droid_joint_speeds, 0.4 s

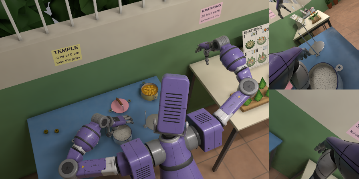R joints 13 114 34 80 108 -67 4, 544 -466 295, 0 0 -100, 100 0 0, 96, tips 15 -12 123, 21 106 124, 4 106 125, -13 107 122. L joints 99 77 -62 133 106 -61 -28, 375 162 99, 1 -4 -100, -19 98 -4, 96, tips 15 32 110, 21 -126 111, 4 -126 112, -13 -127 108. Torso joints 301. Base. Camera -403 379 1502, 57 -23 -79, -40 -92 -2

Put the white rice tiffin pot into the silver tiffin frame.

[0.00, 0.00, 0.00, 0.00, 0.00, 0.00, 0.00, 0.00, 0.000, 0.000, 0.000, 0.000, 0.000, 0.000, 0.000, 0.000, 0.000, 0.000, 0.000, 0.000, -0.13, 0.00, -0.07, 0.01, -0.14, 0.11, -0.05, 0.00, 0.000, 0.000, 0.000, 0.000, 0.000, 0.000, 0.000, 0.000, 0.000, 0.000, 0.000, 0.000, 0.000, 0.000, 0.000, 0.000]
